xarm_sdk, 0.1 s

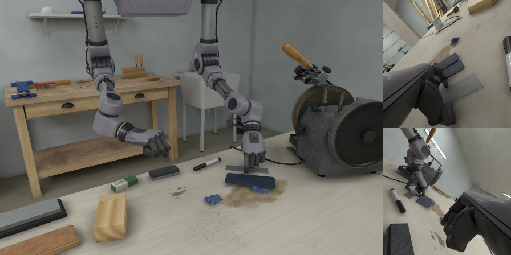R 342 -71 90, 32 42 -85, 52 67 53, 0, tips 21 44 80, 20 47 125, 5 44 74, -11 40 66, -27 38 60. L 354 226 -3, 0 0 -100, -90 43 0, 19, tips 15 -22 108, 23 -69 109, 5 -44 66, -12 -41 58, -27 -38 53. Base. Camera 1135 -275 468, -89 33 -32, 35 94 -2
right.set_servo_cartesian([342.1, -71.1, 90.2, 148.1, 0.0, 142.3])
right.set_gripper_position(0)
right.move_thumb(21.0, 44.0, 80.2)
right.move_index(20.4, 47.0, 124.5)
right.move_middle(5.0, 43.6, 74.2)
right.move_ring(-11.3, 40.2, 66.3)
right.move_little(-27.0, 37.5, 59.7)
left.set_servo_cartesian([353.5, 226.4, -2.8, -179.9, 0.1, -115.3])
left.set_gripper_position(168)
left.move_thumb(15.5, -22.5, 108.0)
left.move_index(22.9, -69.1, 109.1)
left.move_middle(5.0, -43.8, 65.7)
left.move_ring(-11.6, -41.0, 58.1)
left.move_little(-27.3, -38.3, 52.8)
base.move(0.0, 0.0, 0.0)

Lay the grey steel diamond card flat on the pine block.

right.set_servo_cartesian([342.1, -71.6, 90.7, 148.1, -0.1, 142.3])
right.move_thumb(21.5, 44.8, 80.3)
right.move_index(20.9, 47.5, 124.6)
right.move_middle(5.0, 43.6, 74.1)
right.move_ring(-11.7, 39.8, 66.7)
right.move_little(-27.0, 37.7, 60.0)
left.set_servo_cartesian([352.8, 226.3, -4.0, -179.9, 0.1, -115.4])
left.set_gripper_position(36)
left.move_thumb(16.5, -30.3, 106.0)
left.move_index(22.9, -61.7, 106.3)
left.move_middle(5.0, -43.8, 63.8)
left.move_ring(-11.5, -41.9, 56.3)
left.move_little(-27.2, -38.8, 51.4)
base.move(0.0, 0.1, 0.0)
